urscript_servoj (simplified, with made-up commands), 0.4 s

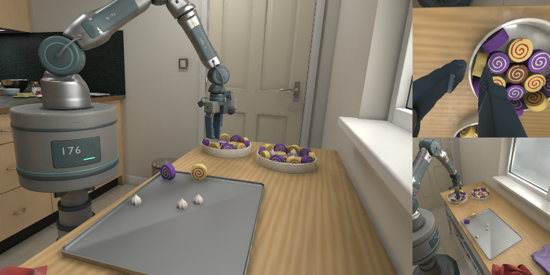R joints -71 46 101 0 32 52, 214 525 83, 0 0 -100, -31 95 0, 27. Torso joints 231. Base. Camera 1081 -135 335, -79 56 -23, 57 82 3
servoj([-1.2335, 0.8085, 1.7686, 0.0000, 0.5650, 0.9154])
rq_move(179)
set_torso([0.231])
set_base([0.000, 0.000, 0.0000])

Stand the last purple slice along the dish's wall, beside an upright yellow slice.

servoj([-1.1271, 0.7249, 1.9445, 0.0030, 0.4750, 0.8194])
rq_move(168)
